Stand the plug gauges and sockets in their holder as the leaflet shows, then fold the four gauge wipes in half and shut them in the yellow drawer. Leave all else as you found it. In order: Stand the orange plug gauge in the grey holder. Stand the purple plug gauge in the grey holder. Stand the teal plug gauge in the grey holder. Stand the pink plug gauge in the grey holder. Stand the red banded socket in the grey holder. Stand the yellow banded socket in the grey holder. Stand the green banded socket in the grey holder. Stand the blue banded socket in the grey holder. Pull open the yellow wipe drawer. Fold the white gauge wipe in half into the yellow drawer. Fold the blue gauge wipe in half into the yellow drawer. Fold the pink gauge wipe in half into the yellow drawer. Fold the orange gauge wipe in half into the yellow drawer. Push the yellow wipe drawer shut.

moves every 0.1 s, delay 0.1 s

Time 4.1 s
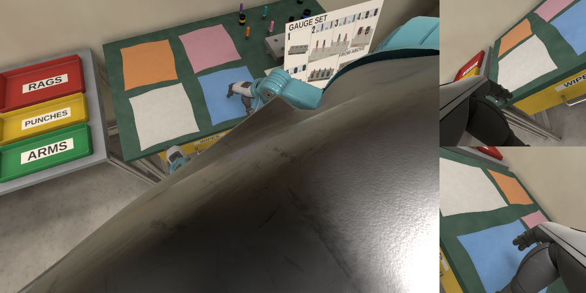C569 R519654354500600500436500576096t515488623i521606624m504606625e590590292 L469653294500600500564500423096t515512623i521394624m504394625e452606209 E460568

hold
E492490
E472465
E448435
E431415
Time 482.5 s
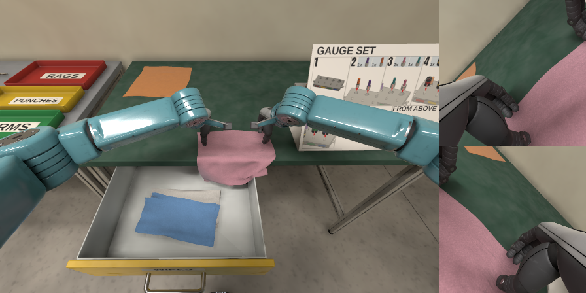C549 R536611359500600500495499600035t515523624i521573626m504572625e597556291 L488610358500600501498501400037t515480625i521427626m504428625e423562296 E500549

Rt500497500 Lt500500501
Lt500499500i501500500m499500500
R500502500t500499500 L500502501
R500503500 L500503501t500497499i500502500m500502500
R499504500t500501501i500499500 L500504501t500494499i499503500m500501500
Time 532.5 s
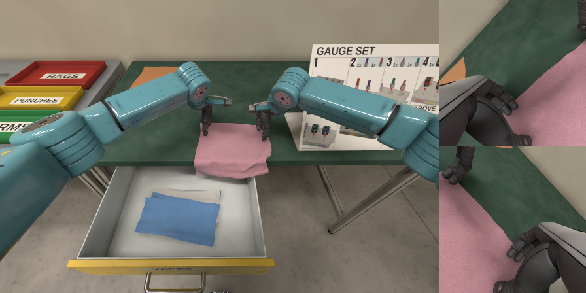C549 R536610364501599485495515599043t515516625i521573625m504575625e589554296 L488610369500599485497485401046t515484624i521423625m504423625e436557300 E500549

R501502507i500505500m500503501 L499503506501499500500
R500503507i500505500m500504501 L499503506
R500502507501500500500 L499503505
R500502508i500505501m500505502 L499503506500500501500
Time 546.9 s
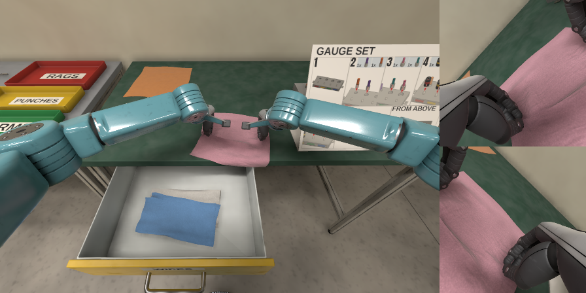C549 R535611358500600501507499600000t516544621i521556623m504560624e595557293 L490611363500600502488502401001t516459622i521445624m504441624e425560298 E500549

Ri500502501 L499503500
Rt499496502i500502501
Rt500497501i500502501m500501501 Lt499504501
hold
Rt500496501 Li500499501
R501500500t500495501i500502500m500502500 L499500500t499504501i500497501m500499501
R501496501499500500500i500502501m500501501 L499496501498499500500t499504502
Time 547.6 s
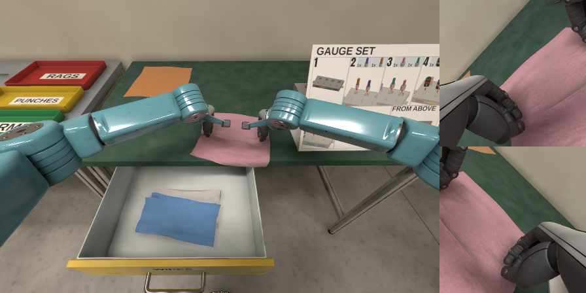C549 R535611358500600501507499600004t516540623i521558625m504559624e595557292 L490611363500600502488502401005t516462623i521444625m504441625e425560298 E500549

R500491505498499500500t499489501i500507501m500506501 L499492505497498500500t500509501i500491500m500493500
R500488511497497500500t499492501m500504501 L500489510497497500500i500493500m500495500
R500491514496496500500t500492501i500506500m500506500 L501491514497497501500t500506500m500495500
R500495516497497500500t500490500i500509500m500509500 L502495516497497501500t500509500i500492500m500492500
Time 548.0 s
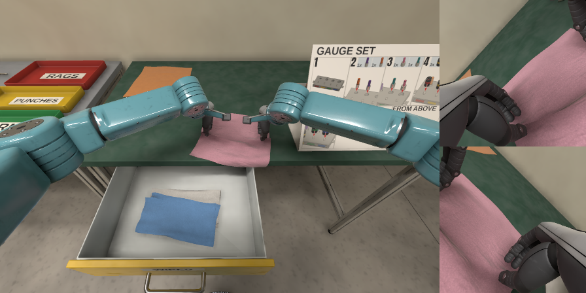C549 R535608360500600498505502600020t515530624i521565626m504564626e593555294 L490608365500600498492498400020t515470624i521435625m504436625e429557299 E500549

R500498516498498501500t500487500i500512500m500512500 L503498515498497500500t500513500i500488500m500487500
R500499516498498501500 L503499515498497500500
R501501514499498500500m500505500 L502501513
R500503510499498500500 L502503509499499500500
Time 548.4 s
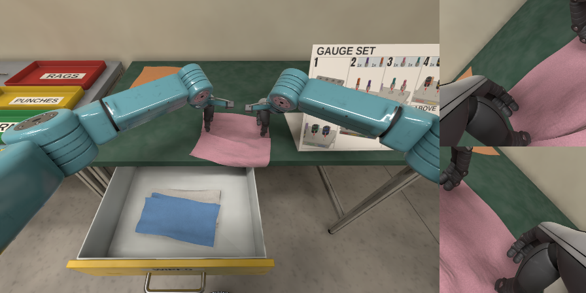C549 R535607367500600494501506600044t515518624i521576626m504576626e589554296 L491607372500600494496494400044t515482624i521424625m504423625e436556300 E500549

R501504507 L501504507
R500504506499499500500 L501504506500499500500
R500504504 L501504504500498500500
R501504502 L500504502
